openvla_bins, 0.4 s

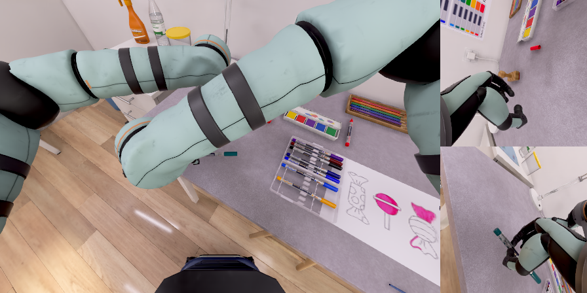R -55 22 387, 22 54 81, 4 -84 54, 0, tips 14 29 91, 16 47 92, 5 37 56. L 29 -143 468, -20 26 95, -82 49 -30, 11, tips 14 -22 90, 14 -56 92, 5 -36 62. Base. Head 0 33. Camera 386, 0 -55 -84

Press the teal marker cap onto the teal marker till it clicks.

128 128 128 128 128 128 0 128 128 128 128 128 128 128 128 128 128 128 128 128 128 128 35 128 128 128 128 128 128 128 128 128 128 128 113 128 128
